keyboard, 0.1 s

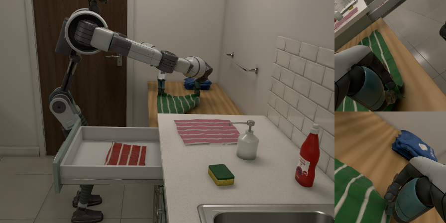R 262 660 2315, 0 100 2, -6 -2 100, 0, tips 22 51 150, 30 70 153, 6 71 153. L -19 650 2311, 1 100 -3, -3 3 100, 0, tips 22 -50 151, 30 -69 153, 6 -71 153. Base. Camera 1503, 2 33 94, 100 -5 0

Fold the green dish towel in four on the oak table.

R> d1 r11 s2 L> d1 r10 s3
